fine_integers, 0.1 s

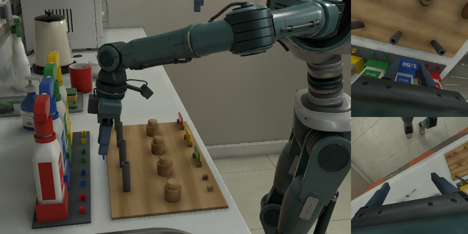R 371 -190 317, 0 0 -100, 0 100 0, 110. L 535 423 97, 18 6 -98, -30 95 0, 49. Base. Camera 239 1368 569, 12 -92 -38, -99 -13 0
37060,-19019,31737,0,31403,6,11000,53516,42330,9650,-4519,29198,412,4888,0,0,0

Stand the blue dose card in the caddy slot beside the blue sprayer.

37063,-19013,31718,1,31412,11,11000,57206,43324,6748,-4473,29114,452,3890,12,4,0
